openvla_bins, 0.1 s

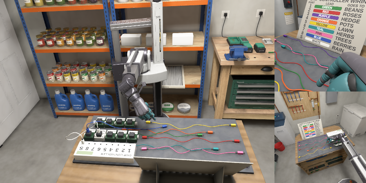R 90 141 1285, 63 61 48, 14 53 -84, 6, tips 15 30 122, 15 66 123, 6 36 87, -9 31 78, -18 32 70. Base. Camera 925, -7 -84 -54

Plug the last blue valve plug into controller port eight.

136 138 136 128 123 125 17 128 128 128 128 128 128 128 128 128 128 128 128 128 128 128 128 128 128
